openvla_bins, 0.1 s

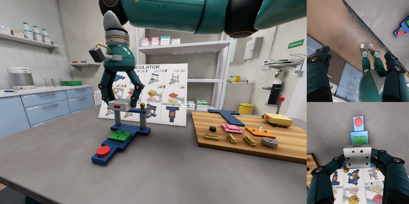R -93 -2 306, -1 97 25, -95 -8 29, 55, tips 0 -36 145, 12 36 147, -12 36 147. L -326 -44 71, 0 97 25, 91 -10 40, 126, tips 0 75 145, 12 -74 147, -12 -74 147. Base. Head -24 14. Camera 206, 0 -97 -25

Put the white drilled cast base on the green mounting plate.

125 142 130 128 128 128 82 128 128 128 128 128 128 128 128 128 128 128 128 128 128 128 255 128 128 128 128 128 128 128 128 128 128 128 128 128 128
